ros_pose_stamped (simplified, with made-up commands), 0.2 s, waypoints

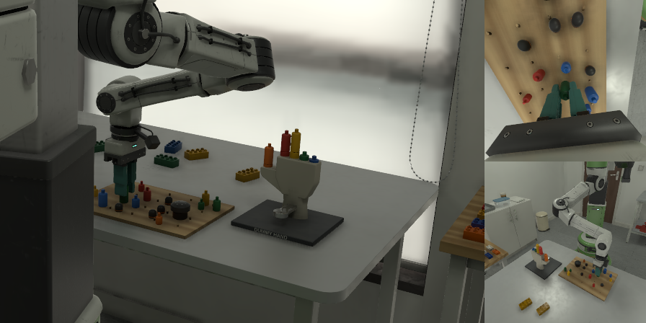R 796 118 44, 1 0 -100, -94 34 -1, 19. Base. Camera -857 -366 651, 95 12 -29, 15 -99 6
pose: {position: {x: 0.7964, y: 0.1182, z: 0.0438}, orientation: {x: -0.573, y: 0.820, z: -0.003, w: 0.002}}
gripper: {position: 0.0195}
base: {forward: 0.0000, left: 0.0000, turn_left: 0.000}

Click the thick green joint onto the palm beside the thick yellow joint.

pose: {position: {x: 0.7963, y: 0.1178, z: 0.0491}, orientation: {x: -0.573, y: 0.820, z: -0.003, w: 0.002}}
gripper: {position: 0.0005}
base: {forward: 0.0001, left: 0.0001, turn_left: 0.000}
